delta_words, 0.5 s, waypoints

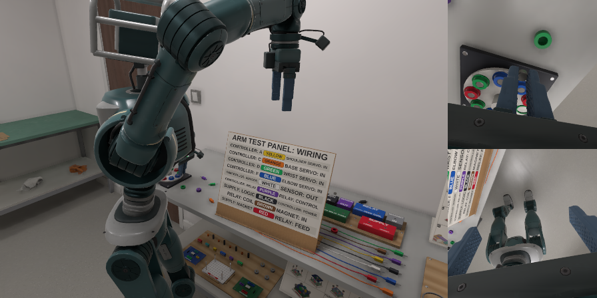R 140 145 683, 0 100 0, 4 0 -100, 110. L -212 626 1254, -18 97 13, -54 1 -84, 11. Base. Camera 701, 0 37 93, 100 0 0

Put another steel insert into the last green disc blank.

R right 0 L right 5 down 24 near 30 tipnear 10 cw 38 tipright 8 close 11 B500500500
